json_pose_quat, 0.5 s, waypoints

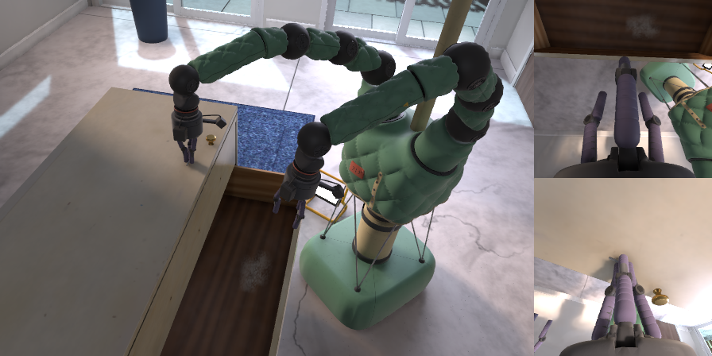R 734 -202 894, 5 5 -100, 24 -97 -3, 5. L 611 124 896, 9 -9 -99, -26 -96 7, 62. Camera 1100 679 1692, -43 -59 -68, -83 56 5
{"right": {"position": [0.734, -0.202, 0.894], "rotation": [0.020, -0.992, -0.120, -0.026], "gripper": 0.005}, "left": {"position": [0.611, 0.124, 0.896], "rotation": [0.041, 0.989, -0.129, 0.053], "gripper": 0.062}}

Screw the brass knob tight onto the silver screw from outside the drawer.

{"right": {"position": [0.642, -0.234, 0.934], "rotation": [0.030, -0.966, -0.254, -0.024], "gripper": 0.000}, "left": {"position": [0.617, 0.041, 0.922], "rotation": [0.054, 0.997, 0.021, 0.054]}}
